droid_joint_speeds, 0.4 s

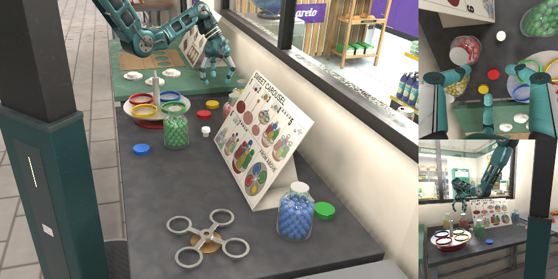R joints 14 24 85 -35 -90 -122, 510 -167 200, -1 1 -100, -22 98 2, 74, tips 0 -45 152, 39 22 152, -39 23 152. Torso joints 823. Base. Camera -659 -889 706, 74 47 -49, 54 -84 1

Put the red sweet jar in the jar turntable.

[0.28, 0.32, -0.77, -0.01, 0.44, 0.18, 0.50, 0.000, 0.000, 0.000, 0.000, 0.000, 0.000, 0.000, 0.000, 0.000, 0.000, 0.000, 0.000, 0.000]
